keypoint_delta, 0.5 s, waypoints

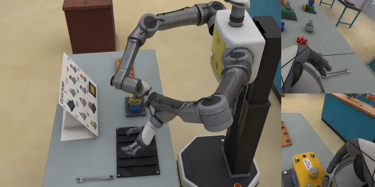R -50 1161 1295, -23 94 24, 71 -1 70, 6, tips 17 35 122, 18 67 124, 7 47 76, -11 43 68. L -97 1122 949, -78 59 23, 13 -21 97, 68, tips 12 -9 134, 26 -93 135, 7 -93 135, -11 -44 71. Base. Camera 1279, -2 66 75, 100 3 0

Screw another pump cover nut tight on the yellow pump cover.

R513503540500500422451500423t501506500i501493500m500499505r500500503 L500500501500499503499501495t500500500i500500500m500499500r500500499 B500500500
